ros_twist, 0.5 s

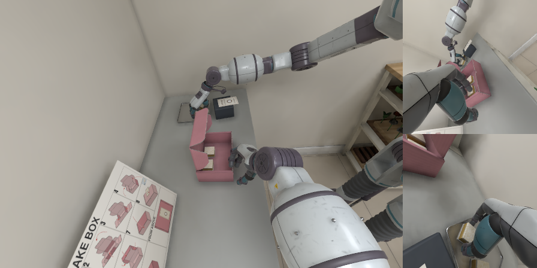R 775 -453 830, 16 -20 -97, 77 64 -1, 33, tips 21 21 153, 21 96 154, 9 54 93. L 537 38 949, 42 4 -91, -23 97 -6, 50, tips 22 -23 153, 30 -93 154, 6 -93 154. Base. Camera 515 432 1549, 21 -69 -69, -98 -13 -17

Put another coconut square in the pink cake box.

right_twist: {linear: {x: 0.000, y: 0.000, z: 0.000}, angular: {x: 0.00, y: 0.00, z: 0.00}}
right_gripper: {position: 0.026}
right_thumb: {thumb_x: 0.000, thumb_y: 0.007, thumb_z: 0.000}
right_index: {index_x: 0.001, index_y: -0.010, index_z: 0.000}
right_middle: {middle_x: 0.000, middle_y: 0.000, middle_z: -0.008}
left_twist: {linear: {x: 0.000, y: 0.000, z: 0.000}, angular: {x: 0.00, y: 0.00, z: 0.00}}
left_gripper: {position: 0.050}
left_thumb: {thumb_x: 0.000, thumb_y: 0.000, thumb_z: 0.000}
left_index: {index_x: 0.000, index_y: 0.000, index_z: 0.000}
left_middle: {middle_x: 0.000, middle_y: 0.000, middle_z: 0.000}
cmd_vel: {linear: {x: 0.000, y: 0.000}, angular: {z: 0.000}}
